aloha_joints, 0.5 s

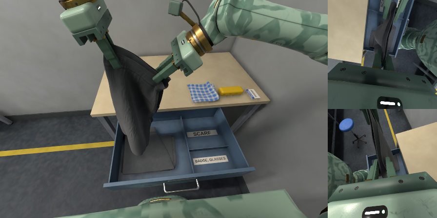R joints 102 43 -84 113 130 -61 -4, 434 -20 1166, 3 74 -68, 100 -5 0, 20. L joints 108 30 -73 99 151 -123 26, 438 85 1213, 0 -21 -98, -100 1 -1, 7. Torso joints 358. Base. Head -6 52. Camera 135 -7 1387, 62 -6 -79, -10 -100 0
[1.888, 0.531, -1.267, 1.733, 2.637, -2.147, 0.460, 0.06, 1.773, 0.747, -1.460, 1.970, 2.262, -1.071, -0.071, 0.18, 0.358, 0.000, 0.000, 0.000, -0.100, 0.902]

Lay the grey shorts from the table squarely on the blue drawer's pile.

[1.890, 0.531, -1.267, 1.733, 2.638, -2.148, 0.460, 0.05, 1.747, 0.778, -1.450, 1.992, 2.245, -1.042, -0.092, 0.18, 0.358, 0.000, 0.000, 0.000, -0.100, 0.902]
